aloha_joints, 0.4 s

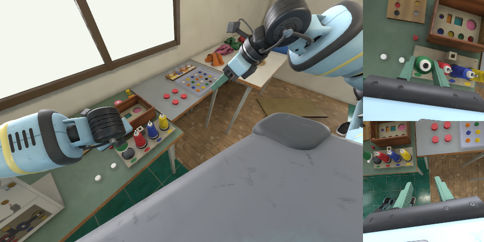R joints 107 85 -62 130 -87 81 22, 417 -343 1121, 46 20 -87, 42 -91 1, 52. L joints 107 19 -96 109 -124 93 107, 501 57 949, 48 14 -87, 28 -96 0, 39. Torso joints 452. Base. Head -30 50. Camera 153 -39 1362, 56 -32 -77, -50 -87 0
[1.876, 0.330, -1.682, 1.896, -2.171, 1.626, 1.874, 0.35, 1.871, 1.477, -1.091, 2.276, -1.511, 1.409, 0.389, 0.47, 0.452, 0.000, 0.000, 0.000, -0.525, 0.873]

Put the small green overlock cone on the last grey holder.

[1.809, 0.318, -1.753, 1.856, -2.255, 1.557, 1.901, 0.00, 1.869, 1.477, -1.093, 2.275, -1.513, 1.406, 0.389, 0.47, 0.453, 0.000, 0.000, 0.000, -0.524, 0.873]
